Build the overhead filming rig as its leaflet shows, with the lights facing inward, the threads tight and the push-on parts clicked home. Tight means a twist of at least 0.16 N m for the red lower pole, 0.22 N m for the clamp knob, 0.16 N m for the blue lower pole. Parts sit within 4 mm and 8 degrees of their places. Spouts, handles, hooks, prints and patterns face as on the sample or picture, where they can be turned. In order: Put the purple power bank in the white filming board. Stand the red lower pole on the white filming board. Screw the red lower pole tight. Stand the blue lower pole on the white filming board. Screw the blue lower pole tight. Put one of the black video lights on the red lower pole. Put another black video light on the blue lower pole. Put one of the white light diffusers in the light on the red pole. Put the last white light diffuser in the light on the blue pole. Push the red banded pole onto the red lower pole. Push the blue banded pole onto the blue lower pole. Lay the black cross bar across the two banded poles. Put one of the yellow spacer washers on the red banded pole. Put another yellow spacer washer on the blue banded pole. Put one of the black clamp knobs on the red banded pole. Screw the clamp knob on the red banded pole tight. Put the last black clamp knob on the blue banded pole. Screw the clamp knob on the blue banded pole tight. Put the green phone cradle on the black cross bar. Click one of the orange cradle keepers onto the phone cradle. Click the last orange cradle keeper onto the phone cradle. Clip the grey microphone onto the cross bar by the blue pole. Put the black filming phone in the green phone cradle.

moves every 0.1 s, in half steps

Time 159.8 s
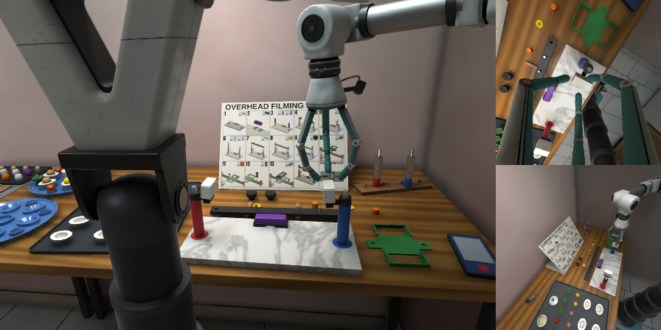C521 R541566414507600498482499402041t500473700i523514700m477514699e604483361

hold
hold
hold
hold
R502496511t500497500i503502500m497501500
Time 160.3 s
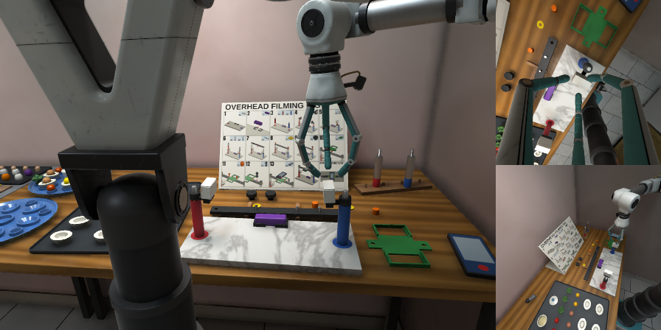C521 R541564414507600498482499402041t500473700i524514699m477514699e604483361

R507494528
R516494562502502501500i502501500
R525496591t500499500m499501500
R532498611502500501500
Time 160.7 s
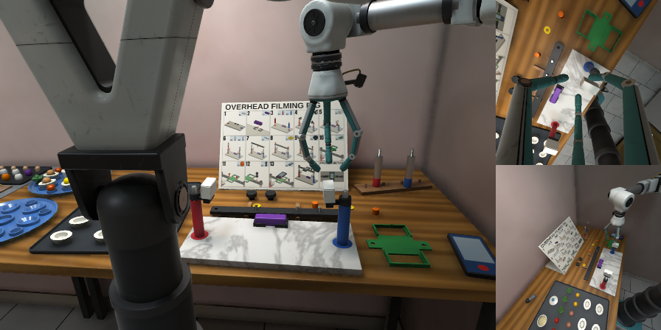C521 R544564423507600498481499402048t500470700i526515700m474515699e604485365

R536498619500500503500
R542500621e489508552
R548500620503500502500e487510548
R556502616503500502500e487508545
